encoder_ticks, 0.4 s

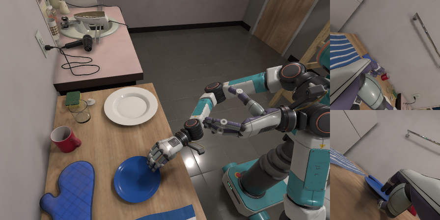R joints 54 34 -53 96 -5 -29 59, 716 -63 24, 68 27 -68, 63 25 73, 20, tips 15 31 121, 21 66 123, 4 66 123, -12 67 120, -28 68 108. L joints 74 14 -34 127 24 -93 140, 556 -38 355, 49 -87 -3, -82 -48 31, 93, tips 15 10 122, 21 -103 119, 4 -105 123, -13 -106 119, -28 -101 98. Torso joints 251. Camera 808 208 672, -25 -62 -74, -95 31 6
2661,2438,1443,3146,1988,1714,2715,20,15,31,121,21,66,123,4,66,123,-12,67,120,-28,68,108,2892,2212,1663,3493,2321,985,3635,93,15,10,122,21,-103,119,4,-105,123,-13,-106,119,-28,-101,98,251

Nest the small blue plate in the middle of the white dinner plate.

2653,2430,1448,3133,1978,1724,2716,0,18,55,112,20,52,119,4,58,120,-12,61,120,-28,63,108,2892,2212,1663,3494,2322,985,3635,93,15,10,122,21,-103,119,4,-105,123,-13,-106,119,-28,-101,98,251
